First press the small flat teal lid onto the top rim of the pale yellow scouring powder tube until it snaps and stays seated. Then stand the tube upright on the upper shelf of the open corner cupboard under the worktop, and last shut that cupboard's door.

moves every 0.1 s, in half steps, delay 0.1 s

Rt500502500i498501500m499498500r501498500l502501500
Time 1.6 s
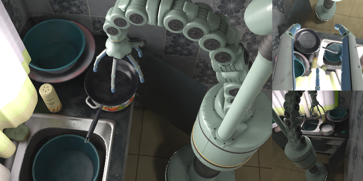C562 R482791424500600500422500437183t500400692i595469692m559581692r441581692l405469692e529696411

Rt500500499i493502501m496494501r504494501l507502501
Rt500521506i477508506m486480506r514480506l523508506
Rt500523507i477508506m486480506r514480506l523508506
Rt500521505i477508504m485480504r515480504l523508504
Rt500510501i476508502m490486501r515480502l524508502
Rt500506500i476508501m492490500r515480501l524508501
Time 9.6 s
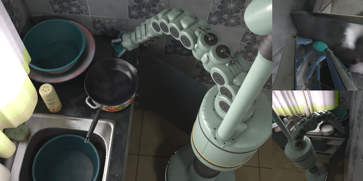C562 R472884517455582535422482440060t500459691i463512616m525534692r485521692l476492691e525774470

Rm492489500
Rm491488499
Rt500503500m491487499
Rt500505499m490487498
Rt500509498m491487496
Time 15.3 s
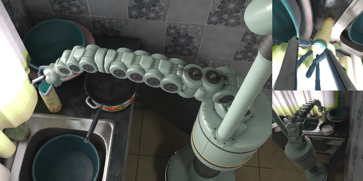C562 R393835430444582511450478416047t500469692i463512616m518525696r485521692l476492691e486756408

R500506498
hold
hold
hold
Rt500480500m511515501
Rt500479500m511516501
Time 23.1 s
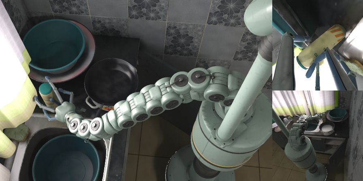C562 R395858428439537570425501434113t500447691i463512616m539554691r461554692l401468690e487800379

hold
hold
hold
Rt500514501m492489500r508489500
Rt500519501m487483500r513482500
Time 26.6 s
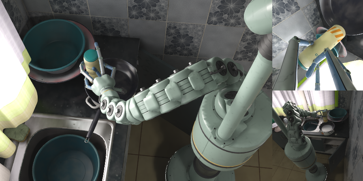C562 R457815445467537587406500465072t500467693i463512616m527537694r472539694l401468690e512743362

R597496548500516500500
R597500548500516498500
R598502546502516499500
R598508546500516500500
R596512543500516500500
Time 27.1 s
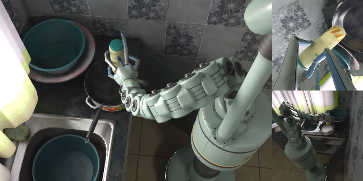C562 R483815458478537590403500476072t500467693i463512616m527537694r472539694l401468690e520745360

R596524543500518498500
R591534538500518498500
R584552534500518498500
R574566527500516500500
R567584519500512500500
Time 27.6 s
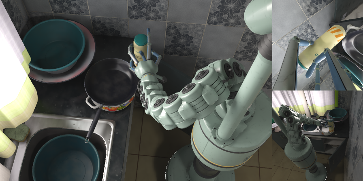C562 R507824468491537592401500490072t500467693i463512616m527537694r472539694l401468690e523761359

R561588513500510500500e480578515
R556592508e476574521
R548598506e485582519
R544600505e490588522
R536602503498500500500e490584531
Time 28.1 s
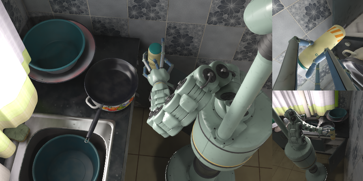C562 R522848471495536593400500495072t500467693i463512616m527537694r472539694l401468690e520784362

R522604502498498500500e488580540
R515606498498496500500e481574551
R511594499498496500500e481566557
R502580499e489554551
R500556498498496501500e497540536
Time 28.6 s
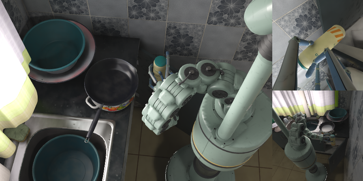C562 R527874472494536593400501493072t500467693i463512616m527537694r472539694l401468690e515803376

R500538498
R500516500
hold
hold
hold
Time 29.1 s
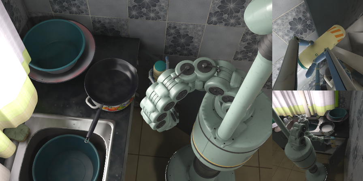C562 R527881472492537593400500492072t500467693i463512616m527537694r472539694l401468690e515807380

hold
R500500500
R500506500e500506498
R500516500e500516498
R500526498e501528496
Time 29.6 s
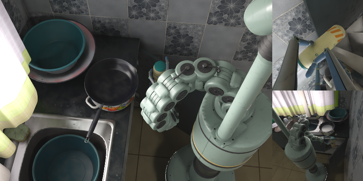C562 R527883472492537592400500492072t500467693i463512616m527537694r472539694l401468690e515808380

R500534498e500536498
R500544500e500544502
R500552500e499550506
R500550500e499550504
R500546500e500546500
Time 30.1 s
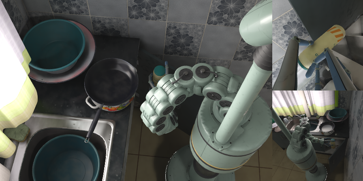C562 R527895472493537592400500492072t500467693i463512616m527537694r472539694l401468690e514820381

R498546500e500546500
R498546500e500546498
R500542500e501544496
R500542498e501544496
R500540498e501542496
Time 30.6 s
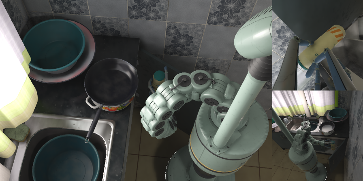C562 R527907471492537592400500492072t500467693i463512616m527537694r472539694l401468690e514832381

R500540500e500540498
R500540500e500540500
R500540500e500540500
R500538500e500540498
R500538500e501538496
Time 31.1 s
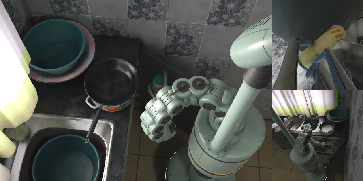C562 R527918472492537592400500492072t500467693i463512616m527537694r472539694l401468690e514843381

R500540500e501540496
R499542498e500542498
R500542498e500542500
R500538500e500538498
R500538500e500540498
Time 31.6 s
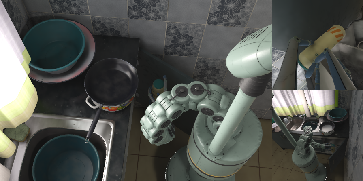C562 R527929471492537592400500492072t500467693i463512616m527537694r472539694l401468690e514854381

R500538500e501540496
R500540500e501542496
R500542500e501542496
R500542498e501544496
R500538498e500540494
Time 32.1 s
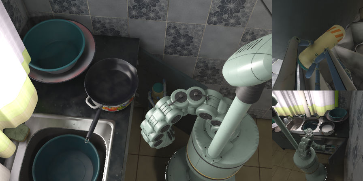C562 R527940472492537592400500492072t500467693i463512616m527537694r472539694l401468690e515865381

R500528500e501532488
R500518500e502522492
R500510498e501514496
hold
hold
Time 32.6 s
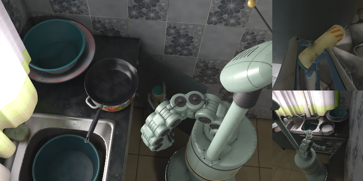C562 R526945471492537592400500492072t500467693i463512616m527537694r472539694l401468690e515870379

hold
R485502502500494500500
R466504504500486500500
R447508507500478500500
R434512508500470500500
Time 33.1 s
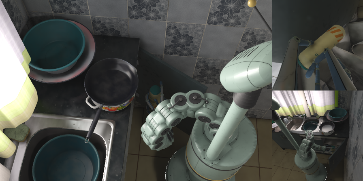C562 R520946472485537591401500483072t500467693i463512616m527537694r472539694l401468690e515870382

R423512509500466500500e498512541
R419514508500464500500e495512550
R416514507500464500500e500508558
R417512512500466502500e504504567
R415506511501466502500
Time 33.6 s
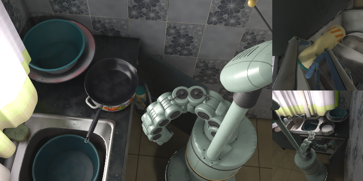C562 R497950474459538583411501455072t500467693i463512616m527537694r472539694l401468690e515872396

R415504511500466500500
R415502511500468500500
R414498513500470502500
R414498513500472502500
R415498511500474500500
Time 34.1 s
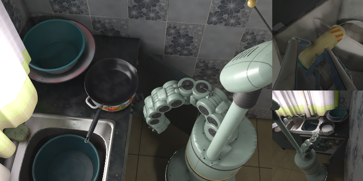C562 R474951476439538569425501433072t500467693i463512616m527537694r472539694l401468690e515870415

R421500511500476500500
R430500509500480502500
R433500510500486502500
R434502508500488502500
R443504506500490500500
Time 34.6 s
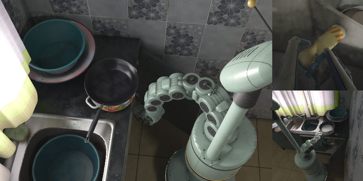C562 R455952478429538559436501423072t500467693i463512616m527537694r472539694l401468690e515870430

R453502507502492500500
R469504500500494500500
R485508500500496500500
R496508501
R500508500
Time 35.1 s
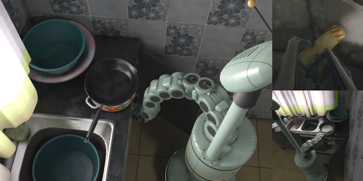C562 R448954479427538557439501421072t500467693i463512616m527537694r472539694l401468690e515873434

R500504500
hold
hold
Rt500483500m508512500r492512500
Rt500475501m514519500r486519500
Rt500471502m514519500r486519499
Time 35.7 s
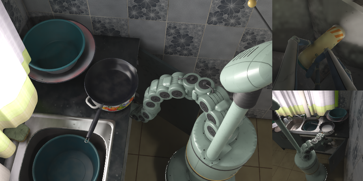C562 R448955479427537557439501421095t500454693i463512616m533546694r465548694l401468690e515874434

R500502500t500476499m510513498r488517499
Rt500489497m501501498r492511499
Rt500499498m498497498r494508500
Rt500504499m497496499r495507500
Rt500504500r495506500
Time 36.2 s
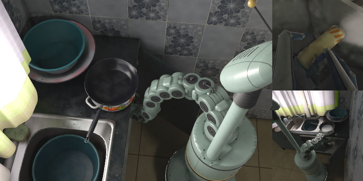C562 R448955479427537557439501421131t500435692i463512616m539553692r451567693l401468690e515874435

Rr495507500
Rr495507499
Rt500501500r495507499
Rr495507499
hold
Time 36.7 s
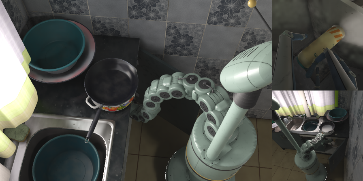C562 R448955479427537557439501421139t500437691i463512616m539553692r442579692l401468690e515874435

R509500498
R526498494
R543498492501502496500
R556498492501502496500
R563500489501502494500
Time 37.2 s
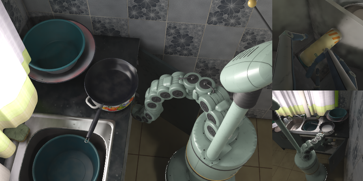C562 R456954477428539557439502421141t500437691i463512616m539553692r441582692l401468690e517872432

R567504488500504492500
R565504490501504490500
R566504492499504489500
R574502494498506485500
R588498496496510476500e489470431
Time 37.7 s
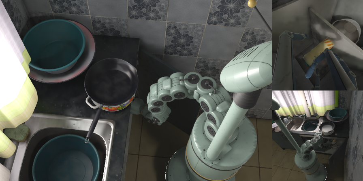C562 R474956475433546558437508422141t500437691i463512616m539553692r441582692l401468690e519868424

R593488499496512468500e480458418
R592474503497514464500e477446414
R586462503495516464500e479436420
R574450502495518462500e476420432
R564442500495520462500
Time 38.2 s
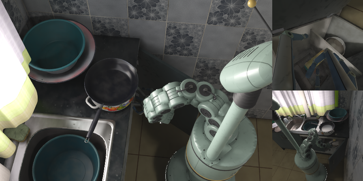C562 R498949476456565561434523428141t500437691i463512616m539553692r441581692l401468690e515854405

R558430498493520461500
R552418499493518461500
R552406499493516461500
R550398496490514465500
R547394493487512470500
